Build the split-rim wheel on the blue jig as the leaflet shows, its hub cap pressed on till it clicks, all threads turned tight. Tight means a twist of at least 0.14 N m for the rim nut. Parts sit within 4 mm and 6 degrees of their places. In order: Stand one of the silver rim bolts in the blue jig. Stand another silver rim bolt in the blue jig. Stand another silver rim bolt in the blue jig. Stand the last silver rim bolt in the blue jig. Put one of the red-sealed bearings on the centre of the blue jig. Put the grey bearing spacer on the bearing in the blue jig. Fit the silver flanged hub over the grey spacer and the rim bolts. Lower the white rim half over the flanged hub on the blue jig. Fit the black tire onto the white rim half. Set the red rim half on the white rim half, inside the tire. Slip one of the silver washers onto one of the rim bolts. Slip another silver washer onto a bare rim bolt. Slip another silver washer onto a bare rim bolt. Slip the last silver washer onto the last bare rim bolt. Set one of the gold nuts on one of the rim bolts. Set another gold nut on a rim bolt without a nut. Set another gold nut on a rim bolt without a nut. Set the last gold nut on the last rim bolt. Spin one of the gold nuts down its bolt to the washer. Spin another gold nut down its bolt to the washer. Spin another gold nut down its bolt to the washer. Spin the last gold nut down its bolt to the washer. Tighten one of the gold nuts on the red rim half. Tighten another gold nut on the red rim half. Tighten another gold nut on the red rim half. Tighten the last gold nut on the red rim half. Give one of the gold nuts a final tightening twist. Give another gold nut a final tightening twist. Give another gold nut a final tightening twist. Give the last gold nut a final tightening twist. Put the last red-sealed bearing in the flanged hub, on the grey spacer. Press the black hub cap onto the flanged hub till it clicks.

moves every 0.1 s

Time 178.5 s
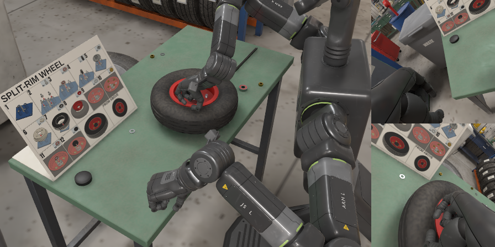C542 R502708497500600501422500563011t517528607i517566608m506543574r490540566l478539559e539632553 L487696390500600500597500475014t515474624i515432626m506457574r490460566l479461559e568673336

R507501477500481500500
R506501477499481501500i500501500
R506501477499481500500
R506501477500481500500
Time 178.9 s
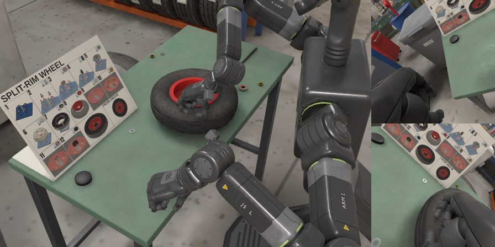C542 R504709487500600501408500539013t518527607i517567608m506544574r490540566l478539559e538632550 L487696389500600500597500475014t515474624i515432626m506457574r490460566l479461559e568673336

R507501478500480500500
R506501478500480500500t500499500e498500494
R506502479499481500500e498501495
R505503480499481500500i500501500e498502496
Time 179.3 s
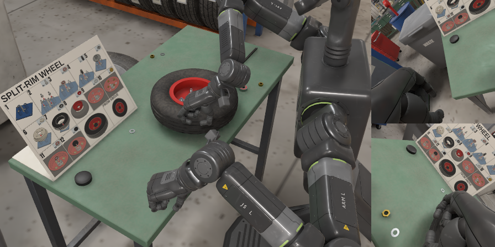C542 R507710477500600501401500512013t518527607i517567608m506544574r490540566l478539559e537632548 L487696389500600500597500475014t515474624i515432626m506457574r490460566l479461559e568673336

R505506483499481500500
R504511486500482501500
R504525486500487501500
R504538486500494500500
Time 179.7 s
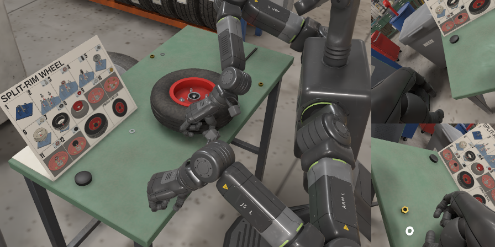C542 R508718470499600501401500490014t518526607i517568608m506544574r490540566l478539559e535636546 L487696390500600500597500475014t515474624i515432626m506457574r490460566l479461559e568673336

R503543491
R501540497499500500500
R500524501
R501508502
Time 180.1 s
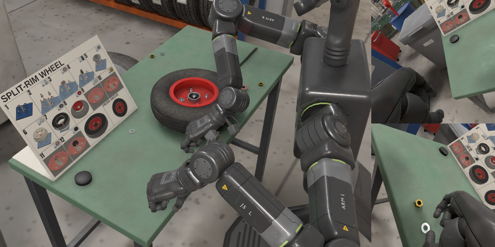C542 R508732469500600501401500489014t518526607i517568608m506544574r490540566l478539559e530647542 L487696389500600500597500475014t515474624i515432626m506457574r490460566l479461559e568673336

hold
hold
hold
R499510501
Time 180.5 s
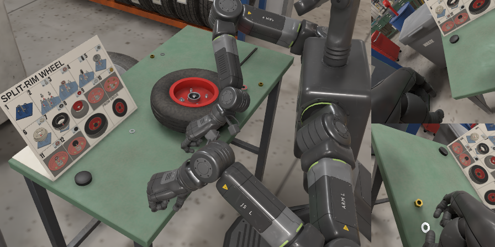C542 R509732469500600501401500489014t518526607i517568608m506544574r490540566l478539559e530647542 L487696389500600500597500475014t515474624i515432626m506457574r490460566l479461559e568673336

R499519501
R500519502
R500511501
R500505501
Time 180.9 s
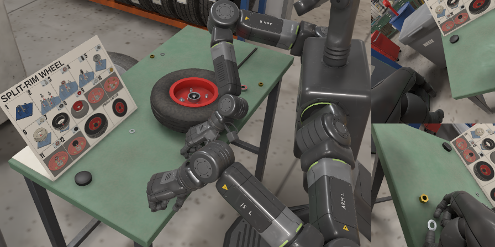C542 R508739469500600501401500489014t518526607i518567608m506544574r490540566l478539559e529652541 L487696389500600500597500475014t515474624i515432626m506457574r490460566l479461559e568673336

hold
hold
Rt500503500i500497500
Rt500505500i500495500
hold
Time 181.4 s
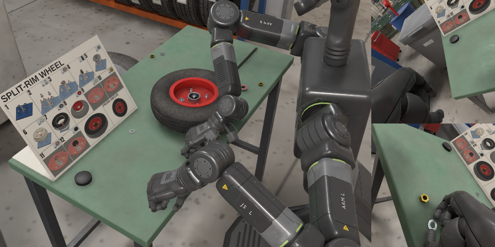C542 R508739469500600501401500490009t518530607i518564607m506544574r490540566l478539559e529652541 L487696389500600500597500475014t515474624i515432626m506457574r490460566l479461559e568673336

Ri501496500
hold
Rt500502500
Rt500500499i500498499
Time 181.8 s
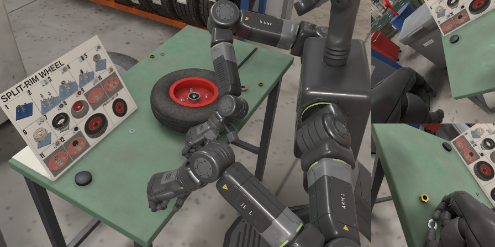C542 R508739469500600501401500489006t518532607i518562608m506544574r490540566l478539559e529652541 L487696389500600500597500475014t515474624i515432626m506457574r490460566l479461559e568673336

Rt501506496i501492496m500500497r500500498l501501498
Rt501511494i502488494r500500497
Rt501511495i502489495m500500497r500500497l501501497
Rm500500497r500500497
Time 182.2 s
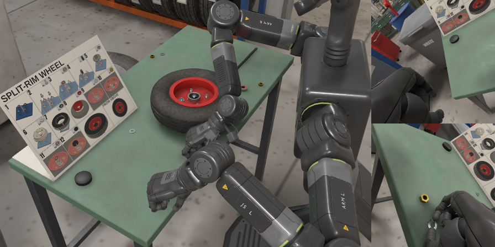C542 R508739469500600501401500490006t518531606i518561607m506544571r490540563l479540557e529652541 L487696389500600500597500475014t515474624i515432626m506457574r490460566l479461559e568673336

Rt501510495i502490495m500500497r500500497l500500498
Rt500508496i501491496m500500497r500500497l500500498
Ri501492496m500500497r500500497l500500498
R500490501t500506497i500493497m500500497r500501497l500501498
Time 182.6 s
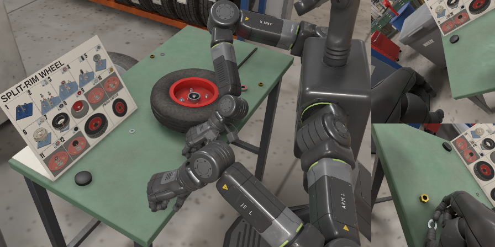C542 R508739469500600501401500489006t518531607i518561608m506544567r490540559l478540554e529652541 L487696389500600500597500475014t515474624i515432626m506457574r490460566l479461559e568673336

R500473501m500500497r500501497l500501498
R500455501t500505497i501494497m500500497l500501498
R501446502m500501498r500501498l500501498
R502447510t500503498i501495498
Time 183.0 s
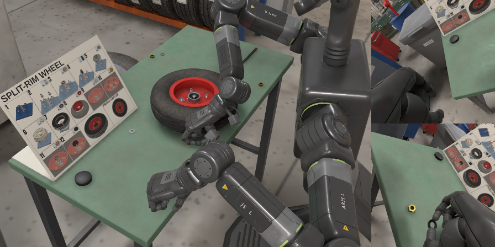C542 R508720469499600501401499490006t518531607i518561608m506544563r490542556l478542551e532641544 L487696389500600500597500475014t515474624i515432626m506457574r490460566l479461559e568673336

R501453525t500504498r500502499e522467530
R500466540
R500482551499499499500
R500494557500498499500t500503498i500496498r500500501
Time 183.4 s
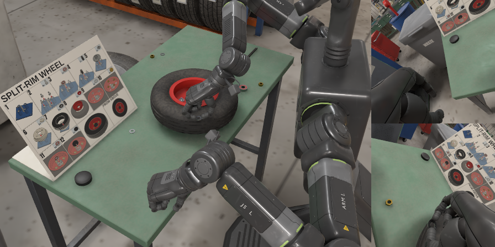C542 R508709486500600500401500489006t518531607i518561608m506545563r490543556l478542551e542632561 L487696390500600500597500475014t515474624i515432626m506457574r490460566l479461559e568673336

R499498559t500502498m500500501l501499501
R499499558500499500500i501496498e538506550
R500502556500499500500m500500502r500499501l501499501e540507545
R500512547t500502499i501497499r500499502l500500501
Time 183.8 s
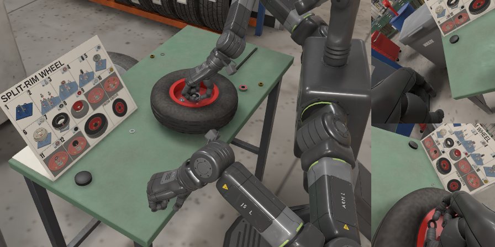C542 R508709510500600500401500487006t518531607i518561608m506545565r490542557l479541552e558635582 L487696390500600500597500475014t515474624i515432626m506457574r490460566l479461559e568673336

R500527528i500496498m500500502l500500501
R500528512m500500501
R500516504t500503498i501496498
Rt500501499i501497499
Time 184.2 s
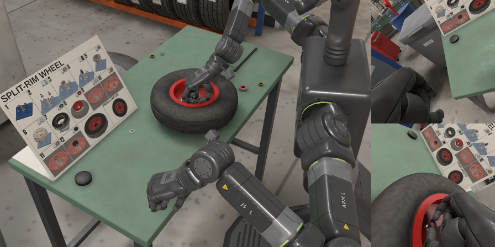C542 R508718515500600500401500487006t518531607i518561608m506545566r490542559l478541553e561642588 L487696389500600500597500475014t515474624i515432626m506457574r490460566l479461559e568673336

Rm500499501l501500501
Rr500500501
Rm500500501
R500501501
R500503501
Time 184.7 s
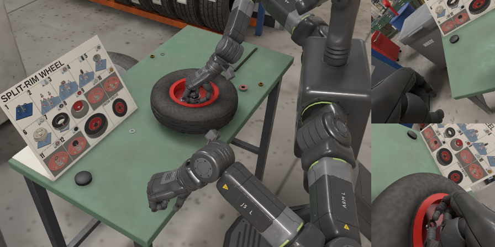C542 R508718515500600500401500487006t518531607i518561608m506544567r490542560l479541554e561642588 L487696389500600500597500475014t515474624i515432626m506457574r490460566l479461559e568673336

R501504501
R501503501
R501503501
R500503501499499500500
